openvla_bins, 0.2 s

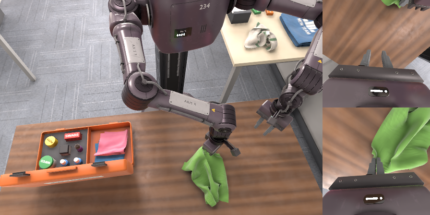R 224 186 940, 7 56 83, -73 59 -33, 3. L 409 87 889, -13 61 78, -68 -63 38, 32. Base. Camera 939, -2 -51 -86

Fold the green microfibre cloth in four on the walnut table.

122 115 135 127 126 123 11 117 141 124 129 123 120 75 128 128 128
